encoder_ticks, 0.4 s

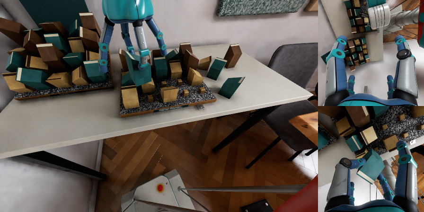R joints 70 32 -64 107 -104 98 77, 393 -76 162, 1 0 -100, -99 -13 -1, 38, tips 0 -25 122, 75 0 122, 0 26 122, -76 0 122. L joints 129 26 -84 53 -53 106 -95, 449 14 515, 0 0 -100, -89 -45 0, 126, tips 0 73 123, 73 0 123, 0 -73 123, -73 0 123. Torso joints 493. Base. Head -23 50. Camera 148 -30 282, 59 -25 -77, -39 -92 0
2844,2410,1320,3260,866,3158,2924,38,0,-25,122,75,0,122,0,26,122,-76,0,122,3513,2344,1089,2654,1443,3252,965,126,0,73,123,73,0,123,0,-73,123,-73,0,123,493,0,0,2048,1789,2616

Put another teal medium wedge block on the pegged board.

2769,2433,1294,3274,798,3122,3103,23,0,-4,112,75,0,122,0,-5,106,-76,0,122,3513,2345,1090,2655,1444,3252,965,126,0,73,123,73,0,123,0,-73,123,-73,0,123,493,0,0,2048,1790,2615
